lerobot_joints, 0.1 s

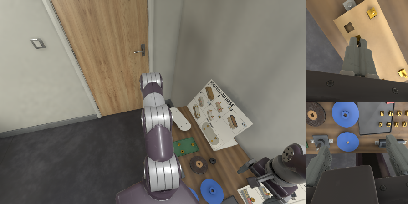R joints -37 18 4 111 0 47 37, 349 33 341, 0 0 -100, 0 -100 0, 94. L joints 72 58 12 94 87 9 61, 240 617 77, 24 19 -95, 63 -78 0, 3. Torso joints 854. Base. Head 65 46. Camera -25 77 890, 29 62 -72, 90 -43 0
{"right_j1.pos": -37.3, "right_j2.pos": 17.6, "right_j3.pos": 4.3, "right_j4.pos": 110.7, "right_j5.pos": 0.1, "right_j6.pos": 47.4, "right_j7.pos": 37.2, "right_grip.pos": 100, "left_j1.pos": 71.7, "left_j2.pos": 58.1, "left_j3.pos": 12.0, "left_j4.pos": 94.2, "left_j5.pos": 87.4, "left_j6.pos": 9.4, "left_j7.pos": 61.3, "left_grip.pos": 3, "t1.pos": 853.6, "forward.pos": 0.0, "left.pos": 0.0, "turn_left.pos": 0.0, "pan.pos": 64.7, "tilt.pos": 46.2}

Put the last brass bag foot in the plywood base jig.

{"right_j1.pos": -37.2, "right_j2.pos": 17.6, "right_j3.pos": 4.3, "right_j4.pos": 110.7, "right_j5.pos": 0.1, "right_j6.pos": 47.4, "right_j7.pos": 37.1, "right_grip.pos": 100, "left_j1.pos": 72.3, "left_j2.pos": 60.9, "left_j3.pos": 11.1, "left_j4.pos": 91.5, "left_j5.pos": 88.9, "left_j6.pos": 8.2, "left_j7.pos": 64.1, "left_grip.pos": 0, "t1.pos": 853.6, "forward.pos": 0.0, "left.pos": 0.1, "turn_left.pos": 0.0, "pan.pos": 64.7, "tilt.pos": 46.2}
